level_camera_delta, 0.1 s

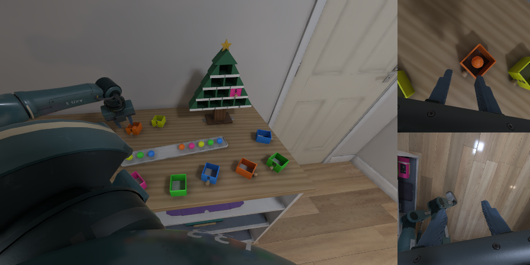R 461 372 -195, 0 100 -1, 56 -1 -83, 60. L -335 405 529, -16 93 32, 88 -1 47, 40. Base. Head 41 41. Camera 490, 0 66 76, 100 0 0

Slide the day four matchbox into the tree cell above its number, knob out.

R500500500 L501513485514542504500 B500500500
